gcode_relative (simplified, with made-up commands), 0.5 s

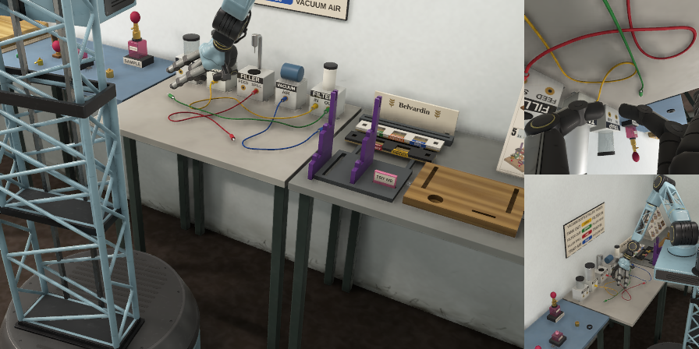R 514 -169 98, 38 41 -83, -63 77 9, 20, tips 0 -23 158, 30 124 157, 0 21 160, -30 125 157. Camera -1152 -865 830, 82 25 -52, 31 -95 3

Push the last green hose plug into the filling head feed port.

G91 G1 X0.7 Y71.0 Z-11.1 A-4.2 B5.3 C8.1 S20.2
